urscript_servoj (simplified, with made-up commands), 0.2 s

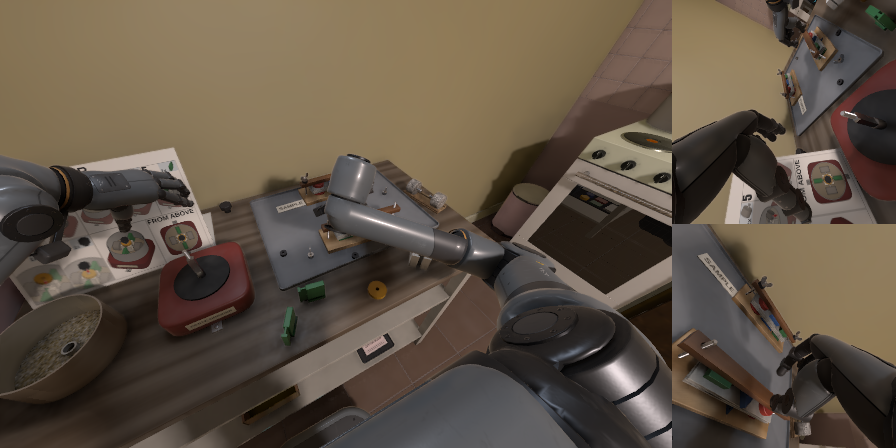R joints 26 54 -30 129 12 -108 46, 529 -300 118, 0 -47 -88, 97 -21 11, 15, tips 16 25 123, 26 69 125, 6 44 75, -13 40 67. L joints 39 60 -21 123 67 -67 -25, 600 158 196, 51 10 -86, -31 95 -8, 96, tips 17 13 122, 29 -106 123, 6 -107 125, -18 -107 121. Torso joints 591. Base. Camera 125 -34 509, 65 -29 -70, -41 -91 0
right: servoj([0.4534, 0.9466, -0.5313, 2.2458, 0.2029, -1.8930, 0.8023])
right: rq_move(215)
right: set_thumb([0.016, 0.025, 0.123])
right: set_index([0.026, 0.069, 0.125])
right: set_middle([0.006, 0.044, 0.075])
right: set_ring([-0.013, 0.040, 0.067])
left: servoj([0.6731, 1.0423, -0.3727, 2.1401, 1.1718, -1.1735, -0.4381])
left: rq_move(0)
left: set_thumb([0.017, 0.013, 0.122])
left: set_index([0.029, -0.106, 0.123])
left: set_middle([0.006, -0.107, 0.125])
left: set_ring([-0.018, -0.107, 0.121])
set_torso([0.591])
set_base([0.000, 0.000, 0.0000])

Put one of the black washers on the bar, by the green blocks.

right: rq_move(122)
right: set_thumb([0.017, -0.003, 0.124])
right: set_index([0.028, 0.097, 0.126])
left: set_index([0.029, -0.106, 0.124])
set_base([0.000, 0.000, -0.0004])
